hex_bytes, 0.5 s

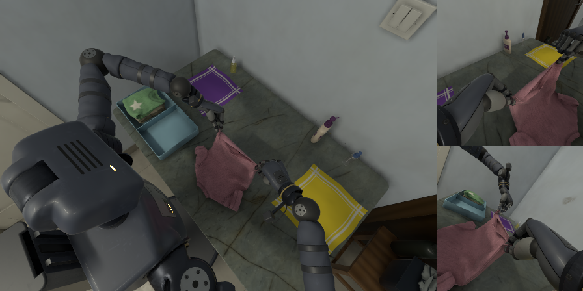R 133 694 239, -27 86 43, -33 -50 80, 0, tips 14 41 125, 17 53 126, 6 45 62, -10 43 56, -22 41 51. L -17 694 415, 13 85 -52, -94 -7 -35, 0, tips 15 -45 125, 16 -58 127, 6 -45 63, -10 -43 56, -22 -42 51. Base. Camera 876, -2 90 44, 100 2 0

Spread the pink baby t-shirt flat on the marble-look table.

6BB7EA8CA802804812FFF8008008008008008008008008008008008008008008007466BA8597C27F47D9FFF800800800800800800800800800800800800800800800800800800
